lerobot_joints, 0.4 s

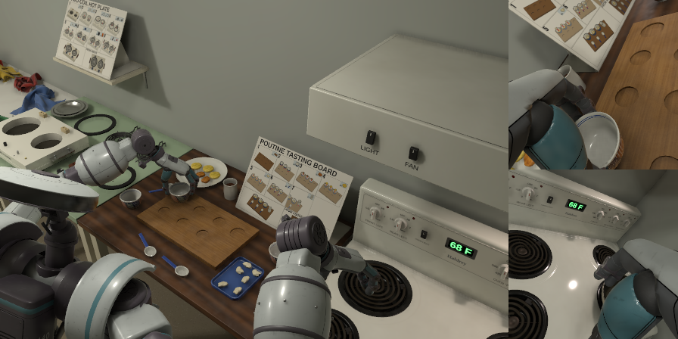R joints 109 122 -55 132 -100 92 -121, 341 -638 328, -1 0 -100, 63 -78 0, 119, tips 21 -14 152, 30 130 154, 6 130 155. L joints 85 39 -51 91 78 -73 -20, 800 123 69, 0 0 -100, -49 87 0, 72, tips 22 -10 153, 34 -102 155, 9 -102 154. Torso joints 455. Camera -456 -780 1248, 74 34 -58, 41 -91 -1
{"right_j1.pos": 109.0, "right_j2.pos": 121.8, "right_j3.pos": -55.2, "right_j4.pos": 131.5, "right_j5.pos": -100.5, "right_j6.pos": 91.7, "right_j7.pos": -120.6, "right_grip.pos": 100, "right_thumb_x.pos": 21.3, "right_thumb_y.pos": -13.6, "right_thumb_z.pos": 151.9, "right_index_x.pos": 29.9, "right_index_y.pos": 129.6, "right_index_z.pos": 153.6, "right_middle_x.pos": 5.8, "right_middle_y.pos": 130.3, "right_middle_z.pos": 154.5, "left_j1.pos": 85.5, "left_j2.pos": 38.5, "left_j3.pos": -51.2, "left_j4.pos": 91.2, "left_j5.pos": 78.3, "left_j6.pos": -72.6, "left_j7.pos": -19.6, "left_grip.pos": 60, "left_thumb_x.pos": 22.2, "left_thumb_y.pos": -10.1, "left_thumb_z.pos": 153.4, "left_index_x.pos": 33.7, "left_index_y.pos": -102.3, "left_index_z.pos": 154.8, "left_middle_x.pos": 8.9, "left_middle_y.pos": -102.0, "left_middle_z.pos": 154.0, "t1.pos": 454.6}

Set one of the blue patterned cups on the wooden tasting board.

{"right_j1.pos": 108.9, "right_j2.pos": 121.8, "right_j3.pos": -55.1, "right_j4.pos": 131.5, "right_j5.pos": -100.5, "right_j6.pos": 91.7, "right_j7.pos": -120.5, "right_grip.pos": 100, "right_thumb_x.pos": 21.2, "right_thumb_y.pos": -13.5, "right_thumb_z.pos": 151.9, "right_index_x.pos": 30.0, "right_index_y.pos": 129.5, "right_index_z.pos": 153.6, "right_middle_x.pos": 5.7, "right_middle_y.pos": 130.2, "right_middle_z.pos": 154.5, "left_j1.pos": 85.2, "left_j2.pos": 38.6, "left_j3.pos": -51.2, "left_j4.pos": 91.2, "left_j5.pos": 78.2, "left_j6.pos": -72.4, "left_j7.pos": -19.8, "left_grip.pos": 48, "left_thumb_x.pos": 21.3, "left_thumb_y.pos": -22.6, "left_thumb_z.pos": 152.5, "left_index_x.pos": 33.6, "left_index_y.pos": -95.0, "left_index_z.pos": 154.4, "left_middle_x.pos": 8.8, "left_middle_y.pos": -96.0, "left_middle_z.pos": 153.1, "t1.pos": 454.6}
